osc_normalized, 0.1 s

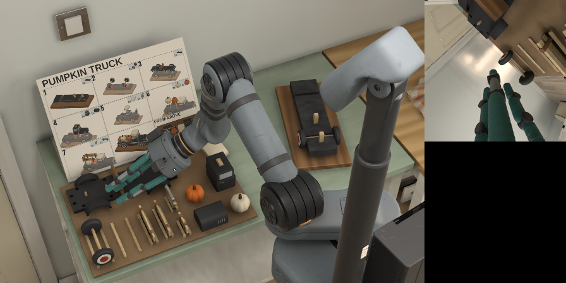R 563 341 141, 25 81 -53, -16 -51 -85, 32. Base. Camera -516 731 1519, 58 -36 -73, -55 -83 -2

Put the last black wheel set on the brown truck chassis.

[0.019, 0.103, -0.034, -0.005, -0.011, 0.066, 0.50, 0.000, 0.000, 0.000]
